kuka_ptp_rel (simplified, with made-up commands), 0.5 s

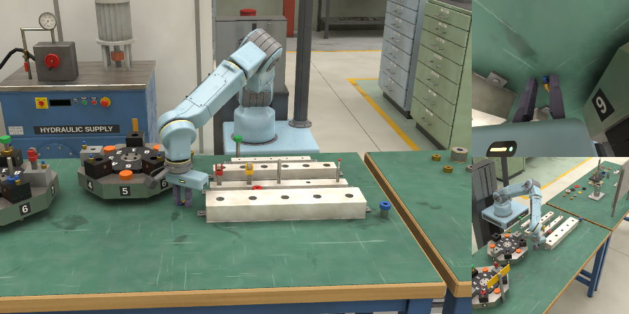R joints -1 55 -44 83 23 68 139, 606 -239 14, 0 -1 -100, -51 -86 1, 21. Torso joints 482. Base. Camera 1800 -152 655, -91 5 -40, 5 100 0

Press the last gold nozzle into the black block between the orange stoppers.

PTP_REL {A1 -0.15, A2 -0.03, A3 -0.05, A4 0.10, A5 0.02, A6 -0.06, A7 0.07}
GRIP(0.0)
